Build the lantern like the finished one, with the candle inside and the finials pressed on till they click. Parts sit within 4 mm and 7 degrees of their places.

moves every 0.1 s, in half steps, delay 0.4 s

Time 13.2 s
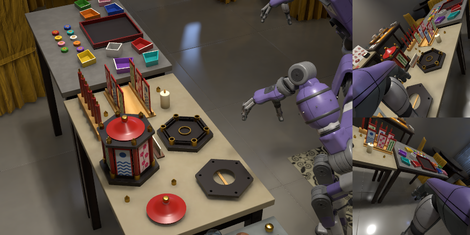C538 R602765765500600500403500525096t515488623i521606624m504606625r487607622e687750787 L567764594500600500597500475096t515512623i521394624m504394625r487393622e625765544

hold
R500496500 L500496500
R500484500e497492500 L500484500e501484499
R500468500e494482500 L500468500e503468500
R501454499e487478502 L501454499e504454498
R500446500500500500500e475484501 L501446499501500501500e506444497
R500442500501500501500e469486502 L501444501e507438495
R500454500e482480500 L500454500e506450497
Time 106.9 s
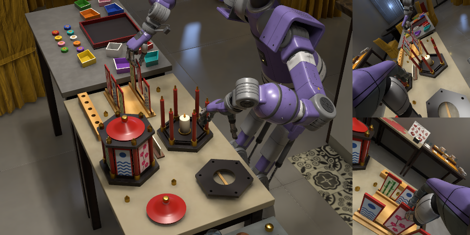C538 R454778701500600500409500458000t517543624i522558625m504557623r490540566e493711783 L530760574500600500570500429096t515512623i521394624m504394625r487393622e605746575

R539492481501474499500
R553490475500466497500
R557490473499464499500
R558490472499462499500
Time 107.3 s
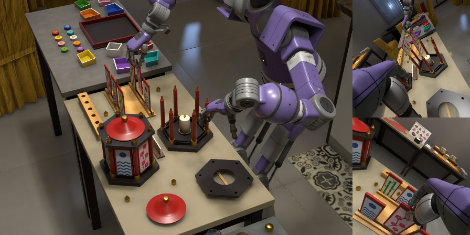C538 R455778700500600500411500455000t517543624i522558625m504557623r490540566e494711784 L530760574500600500570500429096t515512623i521394624m504394625r487393622e605747575

R558490472499462499500e503486497
R558488472500462497500e498488493
R557488473501464499500e495492490
R558488472500462500500e495488493
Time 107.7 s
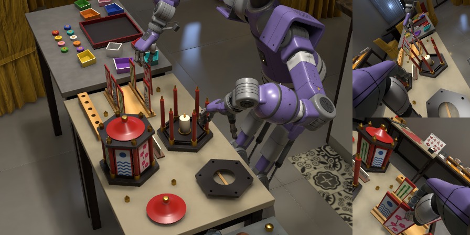C538 R466776695500600500424500435000t517543624i522558625m504557623r490540566e495710785 L530760574500600500570500429096t515512623i521394624m504394625r487393622e605746575

R560490473499462499500e495484488
R560492473500462497500e491490483
R558488472500462497500e489486479
R555490472500462497500e488484478
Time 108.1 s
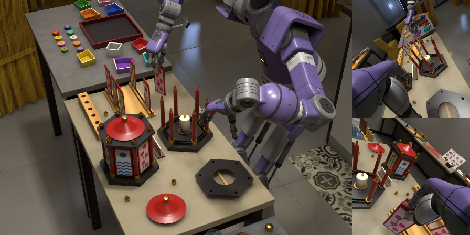C538 R477773690501600500442501418000t517543624i522558625m504557623r490540566e494708784 L530760574500600500570500429096t515512623i521394624m504394625r487393622e604747575

R557490473499462499500e489484474
R558488472499462499500
R558490472499462499500
R558488472499462499500
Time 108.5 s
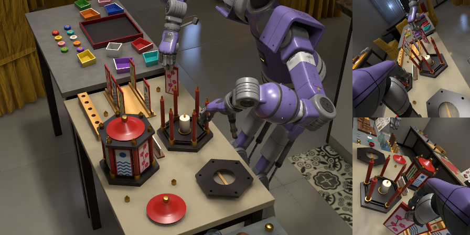C538 R490771684502600501467501405000t517543624i522558625m504557623r490540566e492705780 L530760574500600500570500429096t515512623i521394624m504394625r487393622e604747575

R557490473499462499500
R557490473500462497500
R558490472498462496500
R558490472497462497500
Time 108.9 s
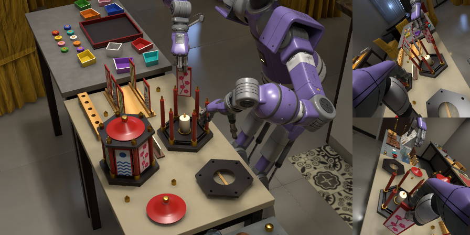C538 R502769678502600501495501400000t517543624i522558625m504557623r490540566e489702774 L530760574500600500570500429096t515512623i521394624m504394625r487393622e604747575

R558490472499462499500e483490447
R558490472499462499500e484490443
R558488472499462499500
R558490472499462499500
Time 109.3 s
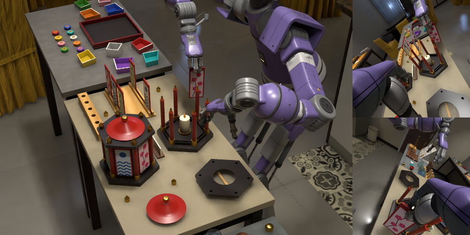C538 R516766672503600500526499404000t517543624i522558625m504557623r490540566e485700762 L530760574500600500570500429096t515512623i521394624m504394625r487393622e604747575

R557490473499462499500
R558490472497462497500
R557490470497462497500
R551496465499464499500
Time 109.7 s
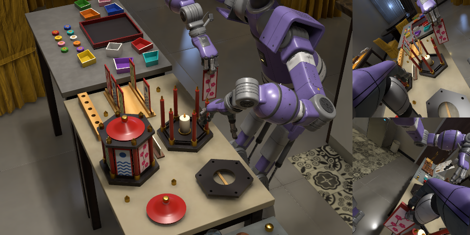C538 R528764666504600501552499415000t517543624i522558625m504557623r490540566e482699749 L530760574500600500570500429096t515512623i521394624m504394625r487393622e604747575

R529510450499466499500e496530421
R504524433499468499500e497546419
R469538427499478499500e498556436
R444548428499488499500e500556452
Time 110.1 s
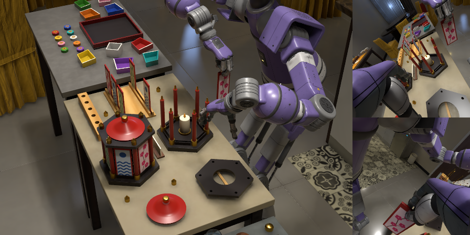C538 R539762660505600500572497430000t517543624i522558625m504557623r490540566e480701738 L530760574500600500570500429096t515512623i521394624m504394625r487393622e604747575

R428552430
R427552434
R430550437
R436544445e511536464
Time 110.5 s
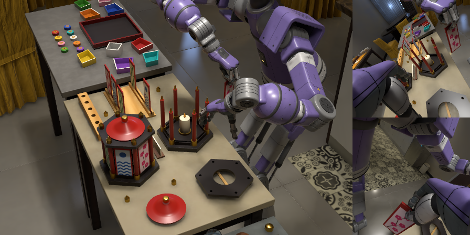C538 R539768646505600501586496448000t517543624i522559625m504557623r490540566e480713719 L530760574500600500570500429096t515512623i521394624m504394625r487393622e604747575

R449528470e506520481
R463510499e499506504
R471502514
R478500515
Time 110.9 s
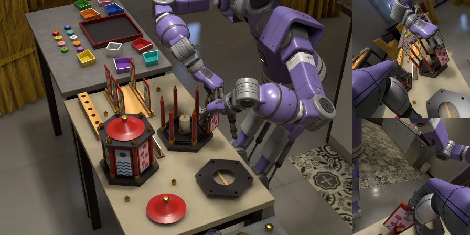C538 R524779632506600501586495449000t517543624i522559625m504557623r490540566e482724711 L530760574500600500570500429096t515512623i521394624m504394625r487393622e604747575

R489500509
R496500502
hold
hold
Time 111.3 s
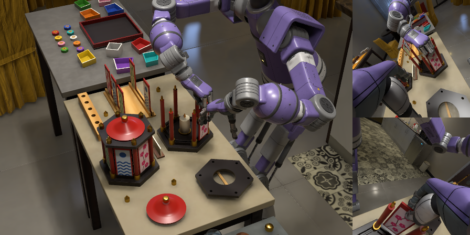C538 R516781631506600501586495449000t517543624i522559625m504557623r490540566e481725713 L530760574500600500570500429096t515512623i521394624m504394625r487393622e604747575

hold
R497498503
R497498506
hold
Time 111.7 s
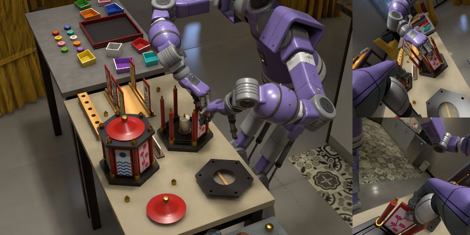C538 R515782632505600500586496449000t517543624i522559625m504557623r490540566e481725713 L530760574500600500570500429096t515512623i521394624m504394625r487393622e604747575

hold
hold
hold
hold
R499500499500498500500
